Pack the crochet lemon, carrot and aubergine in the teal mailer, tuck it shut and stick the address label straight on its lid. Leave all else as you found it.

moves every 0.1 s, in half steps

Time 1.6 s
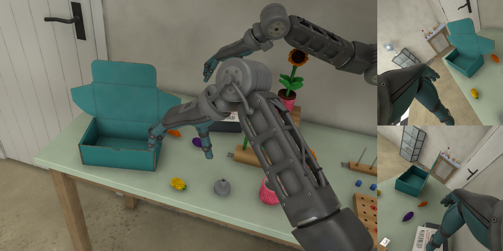C537 R534616456500600500405500531096t515488623i521606624m504606625r487607622e645593451 L503611376500600501595501468096t515512623i521394624m504394625r487393622e566599293

hold
R500496500 L500496500
R500486500e500486500 L500486500e500486500
R500472500e500470500 L500472500e500470500
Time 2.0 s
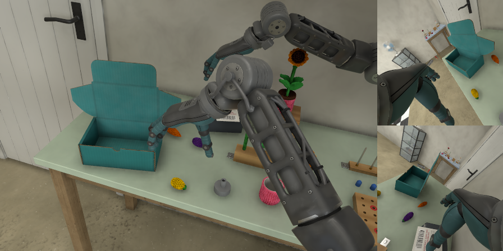C537 R534613456500600500405500531096t515488623i521606624m504606625r487607622e645592451 L503609376500600501595501468096t515512623i521394624m504394625r487393622e566598293

R500460500e500460500 L500460500e500460500
R500452500e499458502 L500452500e498458503
R500450500e497458500 L500450500e498458503
R499452502e499458502 L500452500e499458502
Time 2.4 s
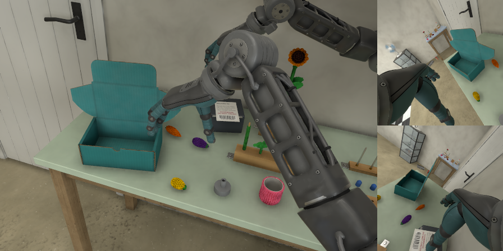C537 R534603456500600500405500531096t515488623i521606624m504606625r487607622e644583451 L503598376500600501595501468096t515512623i521394624m504394625r487393622e566589294

R500456500e500458500 L500456500e499458502
R500458500e500458500 L500458500e500458500
R500460500e500458500 L500460500e500458500
R500462500e500458500 L500462500e501458498
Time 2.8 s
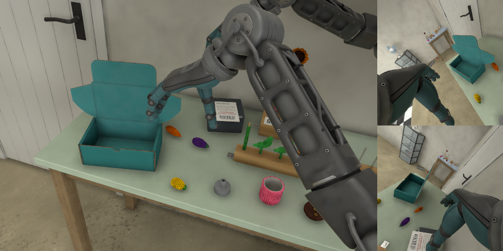C537 R534594456500600500405500531096t515488623i521606624m504606625r487607622e644574451 L503589376500600501595501468096t515512623i521394624m504394625r487393622e566580294

R500460500e500458500 L500460500e500458500
R500458500e500458500 L500458500e500458500
R500458500e500458500 L500458500e500458500
R500458500e500458500 L500460500e500458500
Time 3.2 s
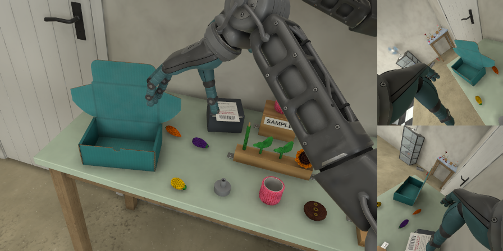C537 R534585456500600500405500531096t515488623i521606624m504606625r487607622e644565451 L503580376500600501595501468096t515512623i521394624m504394625r487393622e566571294

R500466500e501460498 L500466500e501460498
R500476500e505464496 L500476500e503464495
hold
hold
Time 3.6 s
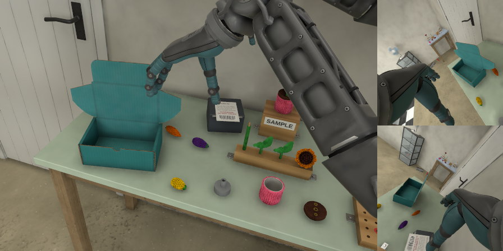C537 R534581456500600500405500531096t515488623i521606624m504606625r487607622e645558451 L503576376500600501595501468096t515512623i521394624m504394625r487393622e566564293

hold
hold
hold
R516514463500500497500t500505501i500495501m500494500r500494500
R530532426499500494500t500512501i500488501m500488500r500488500
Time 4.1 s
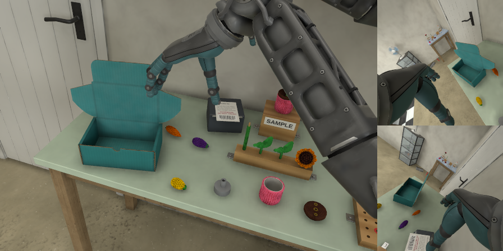C537 R535582454501600500405501531096t515489623i521604625m504605625r487605622e646558450 L503576376500600501595501468096t515512623i521394624m504394625r487393622e566564293

R538540407497500493500i500486501m500488500r500488500
R538538412497500493500t500513500i500488500m500488500r500488500
R537538413497502493500t500512500i500489500m500488500r500488500
R536538410497502493500t500512500i500489500m500488500r500488500
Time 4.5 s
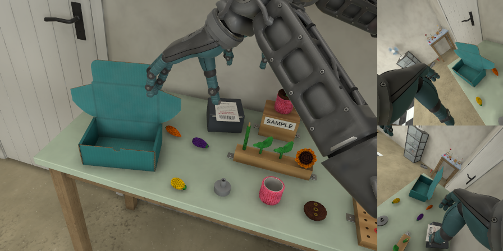C537 R544591434506600499405506532069t515505624i521588626m504589625r488589622e652561441 L503576376500600501595501468096t515512623i521394624m504394625r487393622e566564293

R536538410496500495500t500506500i500497500m500499500r500494500
R538538412496500495500t501520498i500490499m500496499r500496500
R538538412497500493500t500505500i500497500m500498500
R533534418499500494500t501518498i500488499m500491499
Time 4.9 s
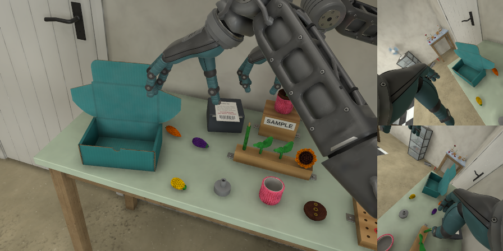C537 R552599415510599497406510532044t516521624i521577625m504583625r488582622e658563431 L503576376500600501595501468096t515512623i521394624m504394625r487393622e566564293

R521522449t499492500i500503500m500498500
R508508481498500499500t500492500
Rt499489501
hold
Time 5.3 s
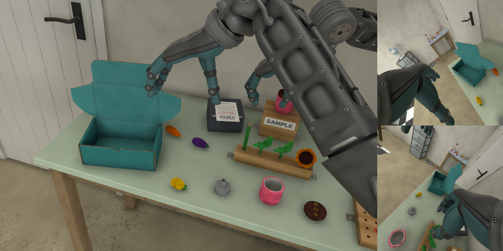C537 R555602408511599496406512532050t515515624i521580625m504580625r488581622e660563428 L503576376500600501595501468096t515512623i521394624m504394625r487393622e566564293

hold
B504500494
B512500485
B522500474
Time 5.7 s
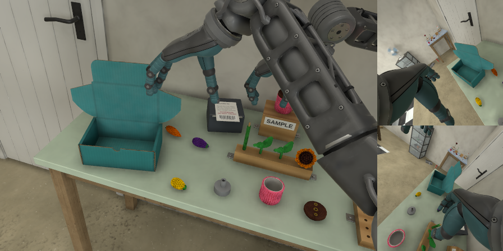C537 R554602410511599496407512533052t515513624i521580625m504581625r488581622e659563428 L502576379500600501594500466096t515512623i521394624m504394625r487393622e563564295

B531501463
B540502453
B548503444
B554506437
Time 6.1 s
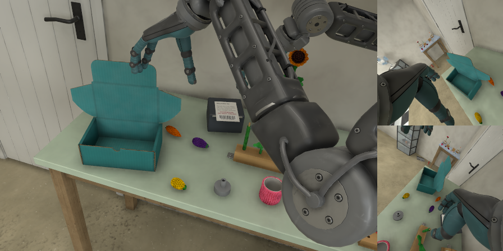C537 R547602424510599494412512546052t515513624i521580625m504581625r488581622e654563427 L492576400500600501589501454096t515512623i521394624m504394625r487393622e541564308

B559509430
B563513426
B566517422
B566521421
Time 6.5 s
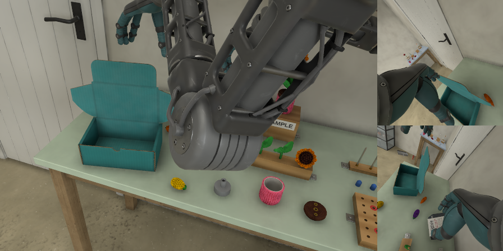C537 R538602444509599492424512564052t515513624i521580625m504581625r488581622e643563424 L478576433500600501576501436096t515512623i521394624m504394625r487393622e507564333

B565525421
B561529422
B557531425
B551531430
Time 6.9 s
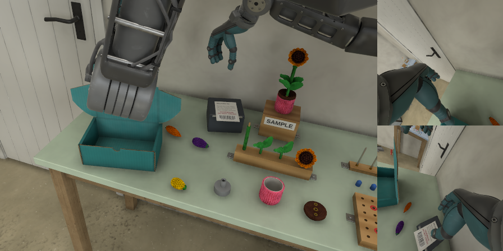C537 R529602461507599490441512580052t515513624i521580625m504581625r488581622e627563418 L469576464500600501559501420096t515512623i521394624m504394625r487393622e474564360

B544530436
B537529444
B530526452
B523521462
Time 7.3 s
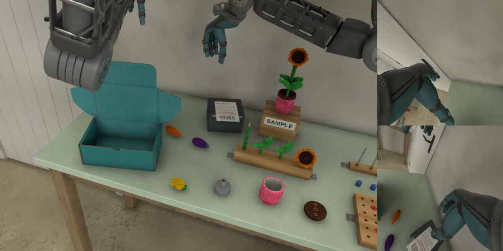C537 R526602470505599489454512588052t515513624i521580625m504581625r488581622e614563411 L466576482500600501546501411096t515512623i521394624m504394625r487393622e453564381

B516515472
B509510483
hold
hold
